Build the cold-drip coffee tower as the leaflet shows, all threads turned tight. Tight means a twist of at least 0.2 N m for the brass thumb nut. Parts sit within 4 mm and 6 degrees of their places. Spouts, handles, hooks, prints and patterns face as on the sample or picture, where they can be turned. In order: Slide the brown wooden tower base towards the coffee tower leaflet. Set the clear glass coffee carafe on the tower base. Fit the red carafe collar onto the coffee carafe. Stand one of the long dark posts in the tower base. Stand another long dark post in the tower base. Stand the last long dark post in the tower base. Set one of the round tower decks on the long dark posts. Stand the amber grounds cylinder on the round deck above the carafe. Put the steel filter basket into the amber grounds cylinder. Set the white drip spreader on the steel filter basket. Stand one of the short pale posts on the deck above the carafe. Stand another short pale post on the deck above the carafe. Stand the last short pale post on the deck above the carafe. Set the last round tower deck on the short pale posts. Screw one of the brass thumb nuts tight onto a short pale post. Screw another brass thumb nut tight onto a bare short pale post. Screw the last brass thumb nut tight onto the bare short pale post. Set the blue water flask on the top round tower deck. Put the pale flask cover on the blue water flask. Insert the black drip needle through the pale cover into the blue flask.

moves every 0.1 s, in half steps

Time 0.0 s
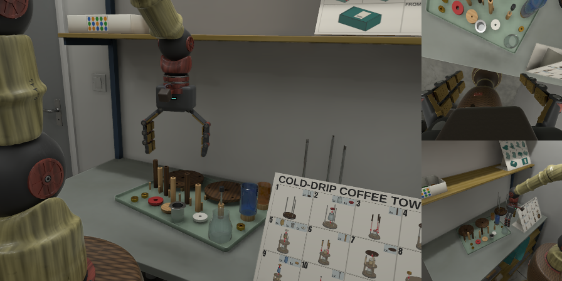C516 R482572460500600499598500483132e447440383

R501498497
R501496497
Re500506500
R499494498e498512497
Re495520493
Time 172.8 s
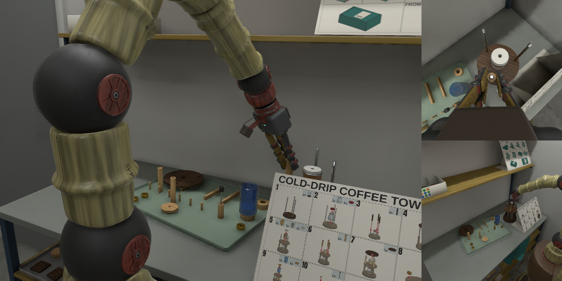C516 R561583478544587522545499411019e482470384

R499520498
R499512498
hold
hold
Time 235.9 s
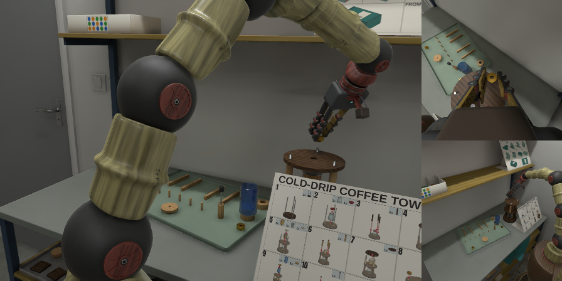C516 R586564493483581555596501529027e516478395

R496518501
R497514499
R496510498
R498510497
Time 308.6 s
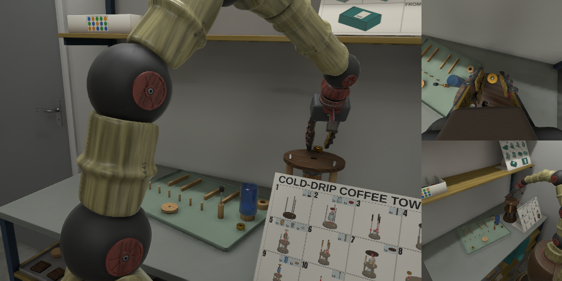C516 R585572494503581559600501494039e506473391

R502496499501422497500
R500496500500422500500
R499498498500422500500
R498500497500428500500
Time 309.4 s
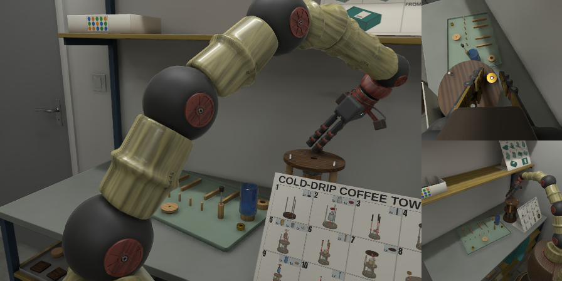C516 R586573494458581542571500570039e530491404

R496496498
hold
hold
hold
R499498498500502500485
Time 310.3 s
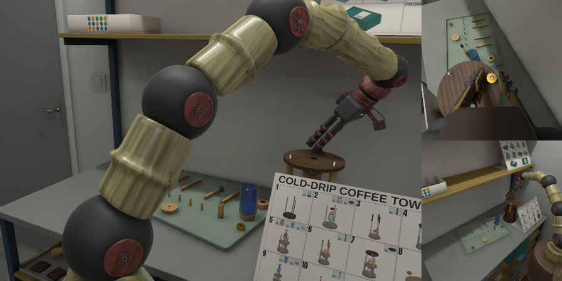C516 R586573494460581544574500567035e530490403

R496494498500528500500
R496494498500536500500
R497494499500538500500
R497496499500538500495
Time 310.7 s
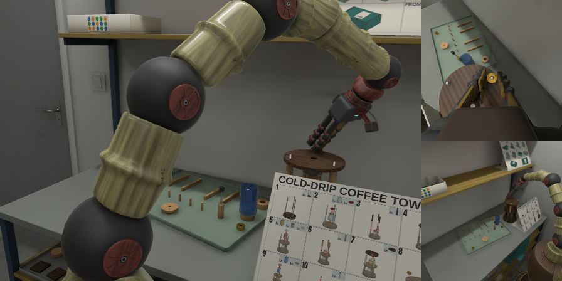C516 R586573494472581552588500548028e523484399

R497496499500538500500
R499496498500538500500
R499496498500538500500
R499496498500538500500
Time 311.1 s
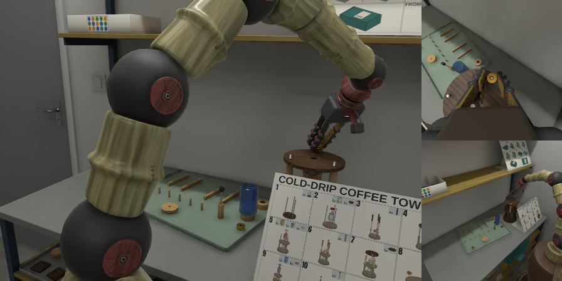C516 R586573494487581558598500522028e515479395

R499496498498538501500
R499496498499538503500
R499496498501538502500
R499496498502538499500e467492491
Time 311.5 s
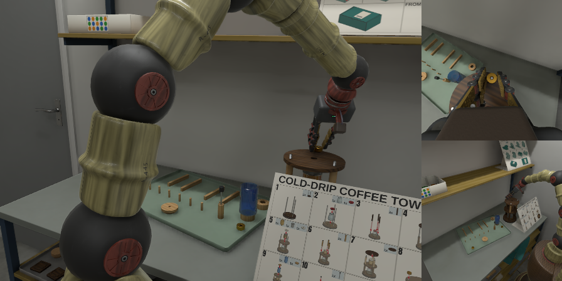C516 R586573494503581559600501494028e508475392

R499496498500540500500
R499496498500540500500
R499496498500538500500
R499496498501538502500
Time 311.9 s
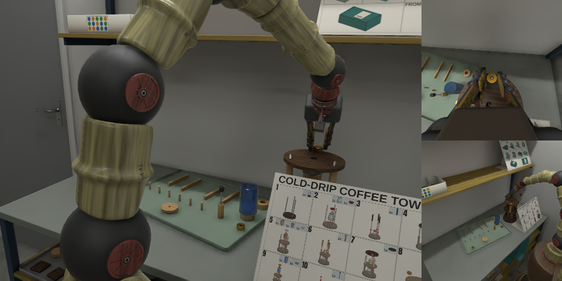C516 R585573494520581555594500466028e501472390

R499496498501538502500
R499498498500538500500
R499498498500538500500
R501498497501538502500
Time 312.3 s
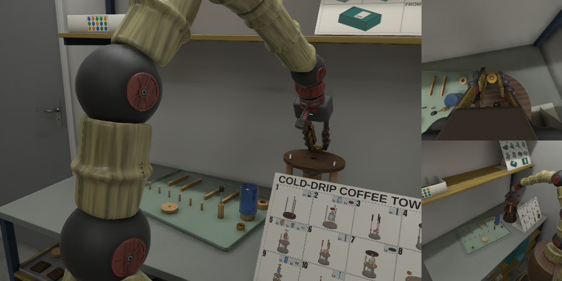C516 R585573494535581547581499441027e496470391

R501498497501538502500
R499498496501538502500
R499498496501540502500
R499496496501540502500
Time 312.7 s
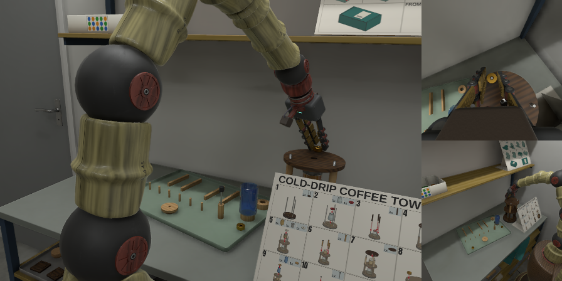C516 R585573494546581536562500422027e494470393

R501496497500540500500
R501496497500538500500
R501496497500538500500
R501496497503540501500
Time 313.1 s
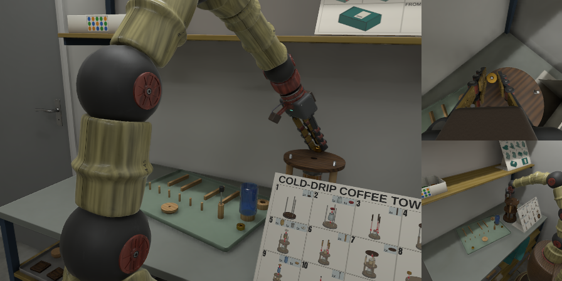C516 R585573494554581522538499408027e493473398

R501496497503540501500
R499496496500538500500
R499494496500538500500
R498494497500536500500
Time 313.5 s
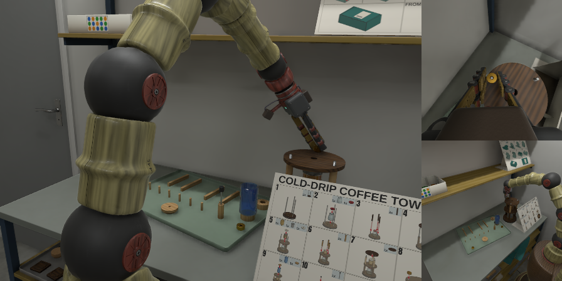C516 R585573495558581506511500401027e494476405

R498494497500530500500
R499494496502522499500
R499494496502516499500
hold
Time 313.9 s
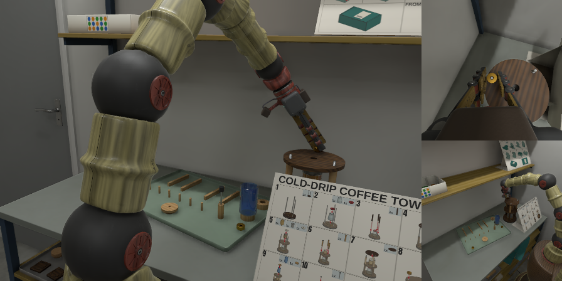C516 R585573495559581497494500400027e495478410

hold
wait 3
R499496496500500500512
R499496496500498500500
R498494494500492500500
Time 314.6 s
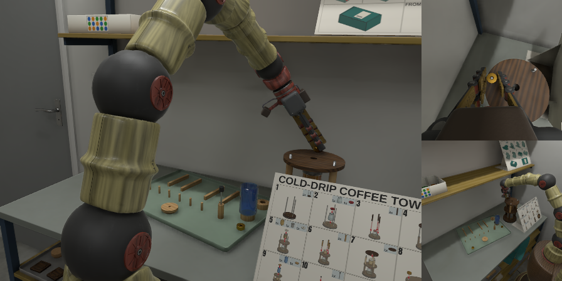C516 R585573495559581496493500400027e496478410

R498494494500482500500
R498496497500466500500
R497496499500452500500
R496496498500438500500
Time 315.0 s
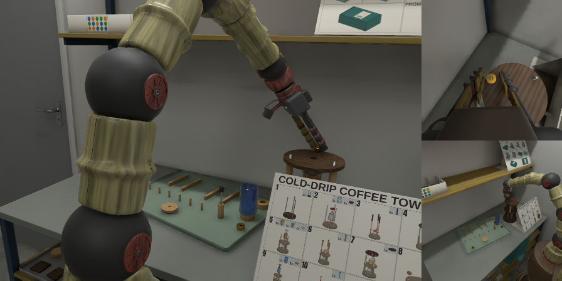C516 R585572494558581509515500401039e494475404

R496496498500430500500
R498496497500436500500
R499496498500446500500
R497498499500450500500
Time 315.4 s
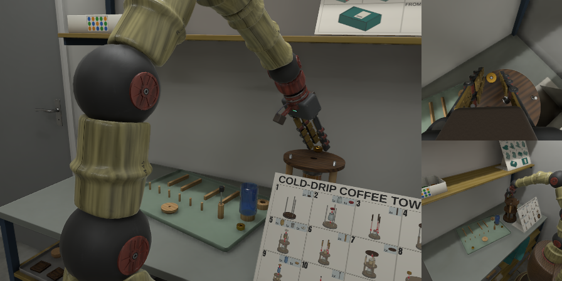C516 R585572494548581533557500418039e493471394

R497496499500452500500
R499496498500454500500
R501494497500456500500
R498496497500454500500
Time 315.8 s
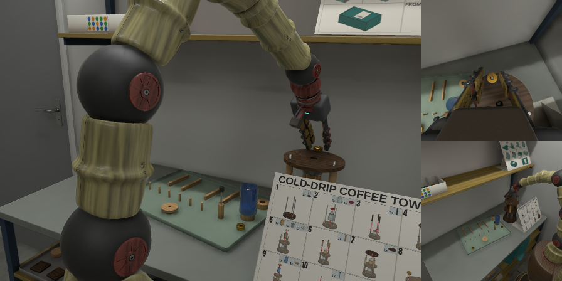C516 R585572494535581547580500440039e496470391

R497494499500448500500
R497496499502444499500
R497496499502436499500
R499496498502428499500
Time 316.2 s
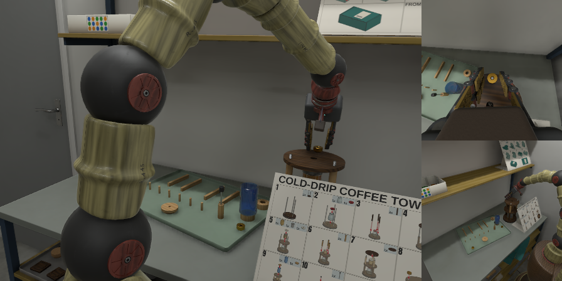C516 R585572494514581557597500475039e503473390

R499496498502424499500
R501498497500422500500
R499496498500422500500
R499498498499422498500
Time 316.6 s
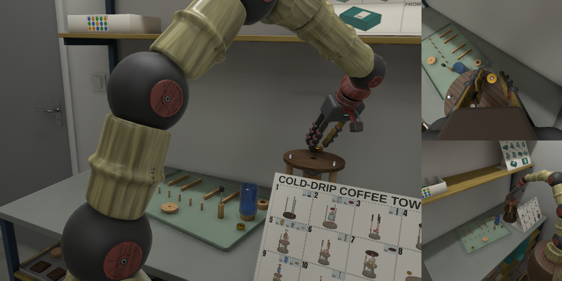C516 R586572494482581556596501529039e517481396

R499498498501430497500
R498500497500442500500
R497498495500458500500
R495498496500472500500
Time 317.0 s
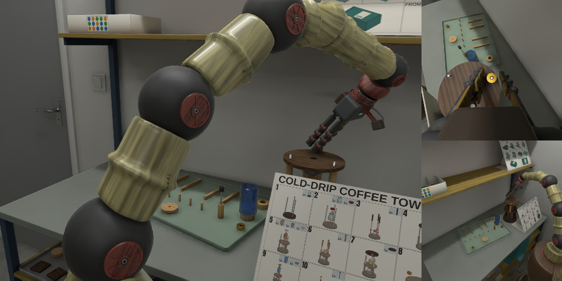C516 R586573494461581544575500566039e529491403

R496496498502486499500
hold
R498498497500500500500
hold
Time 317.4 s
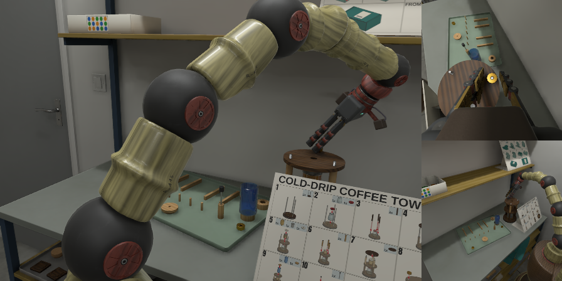C516 R586572494458581542570500571039e531493404

hold
R497496499
hold
R496494501
hold
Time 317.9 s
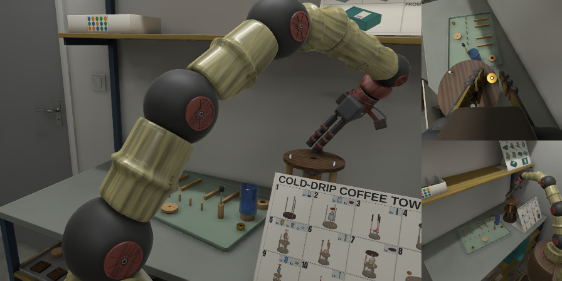C516 R586572494458581542571500571039e531493404

R497496499
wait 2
R498496497500500500485
R498496497500502500500
R496496498500508500500
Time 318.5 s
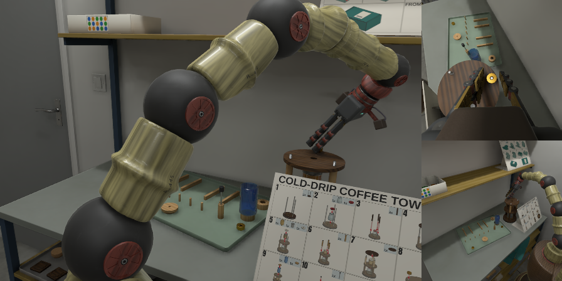C516 R586572494458581542571500570039e531493404

R496496498500514500500
R495496496500522500500
R498496497500528500500
R498496497500534500500
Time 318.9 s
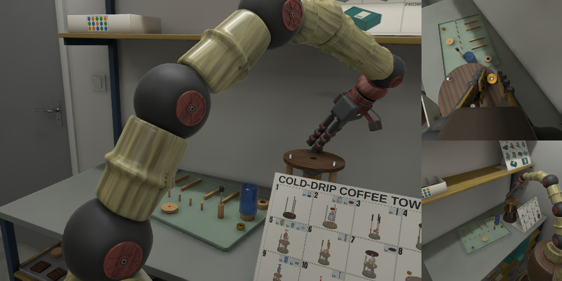C516 R586573494466581548582500557028e527489401

R498496497500538500500
R498494497500540500495
R496494498500538500500
R497494499500538500500
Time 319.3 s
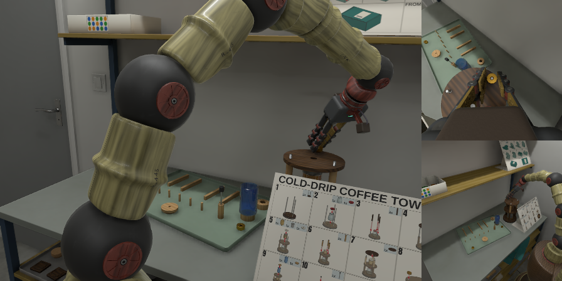C516 R586573494481580556595500532027e519482396

R499496498498538501500
R499496498498540501500
R498496497500540500500
R498496497500540500500
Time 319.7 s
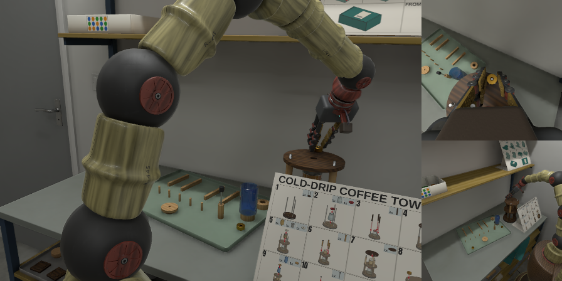C516 R586573494498581559600500504027e511477393

R499496496500538500500
R498496494500538500500
R498496494500538500500
R497496492498538501500
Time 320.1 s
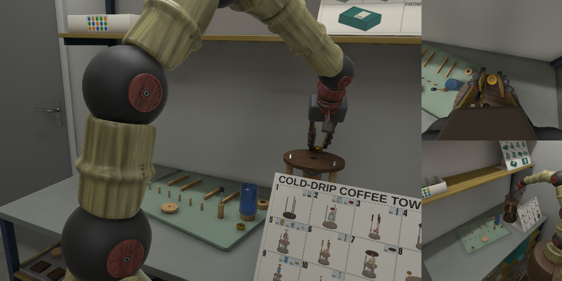C516 R586572494514580558597500477027e504474391

R495496493498538501500
R497498495498538501500
R497498495498540501500
R498498497499540503500
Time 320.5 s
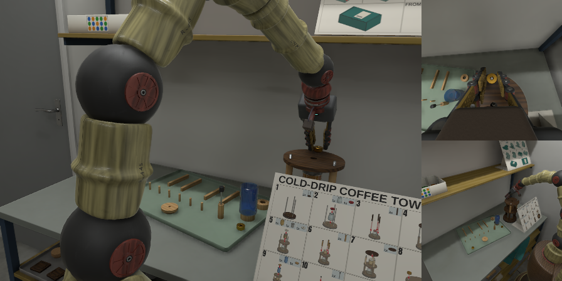C516 R585572494529581551587500450028e498471390

R498498497501538502504
R499498498501538502500
R498498497500540500500
R499498498500540500500
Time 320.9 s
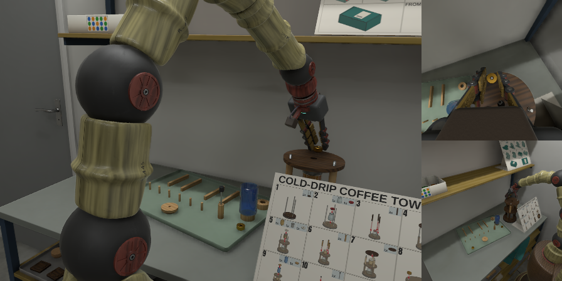C516 R585572494542581541570499428027e495470392

R499498498501538502500
R499496498501538502500
R498496497501540502500
R498496497501540502500
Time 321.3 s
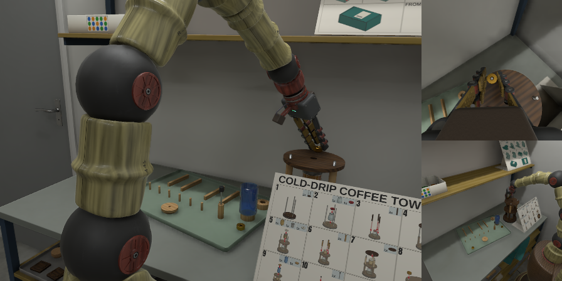C516 R585572495552581528548500412027e493471396

R498496497501540502500
R495496496501540502500
R494496495501540502500
R492496496500540500500
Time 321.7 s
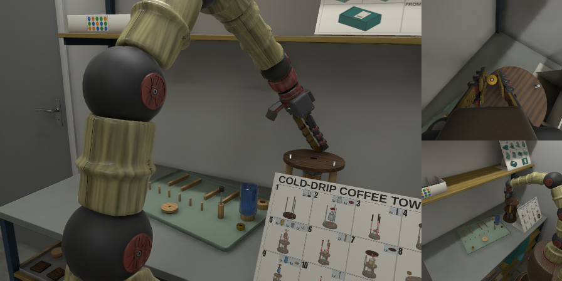C516 R586572495557581513522500402027e494474401

R491498494500540500500
R489498495501536502500
R492498496499530503500
R493498497499522503500
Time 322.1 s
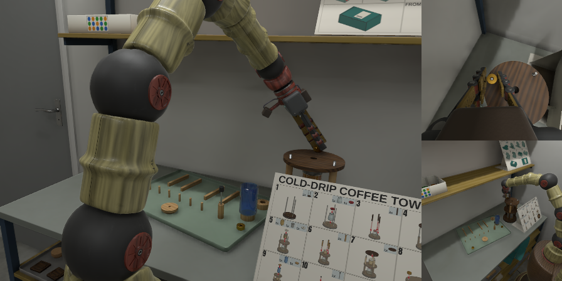C516 R585572495559581499498500400027e495477408

R493498497499516503500
hold
R495498496500504500500
hold
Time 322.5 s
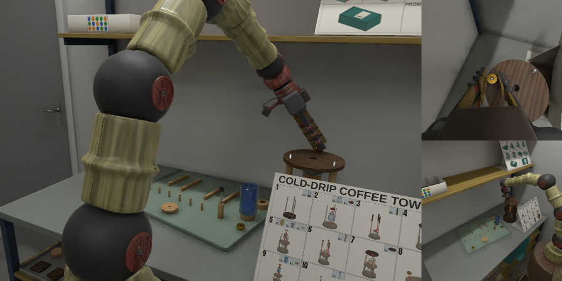C516 R585572495559581496493500400027e496478410

hold
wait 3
R495498496499500503512
R495498496499498503500
R495498496499490503500
